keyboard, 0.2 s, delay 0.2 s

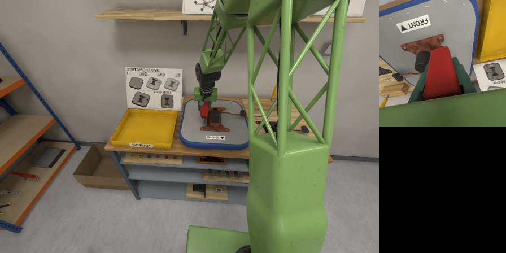R 79 525 687, 1 98 20, -100 0 5, 41. Base. Camera 1535, 0 69 72, 100 0 0

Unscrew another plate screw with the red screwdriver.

> x10
